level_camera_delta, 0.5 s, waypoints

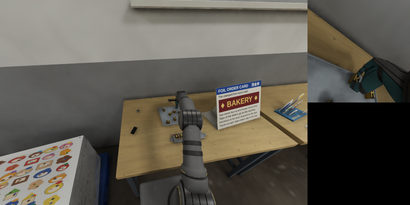R 204 598 688, 0 100 0, 25 0 97, 9, tips 13 24 104, 13 55 105, 5 36 60. Base. Camera 626, 0 63 78, 100 0 0

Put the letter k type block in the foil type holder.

R501457481499522501491t501514496i502488496m500500495
